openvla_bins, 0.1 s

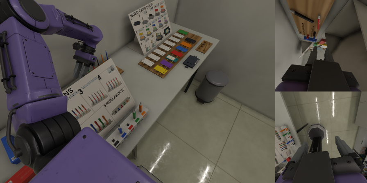R 346 84 257, 0 59 81, 81 48 -34, 94. L -291 -74 655, -37 92 11, 88 38 -29, 28. Base. Head 36 54. Camera 673, 0 -59 -81

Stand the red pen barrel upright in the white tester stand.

128 128 128 128 128 128 255 124 138 145 128 128 128 75 128 128 128 128 128
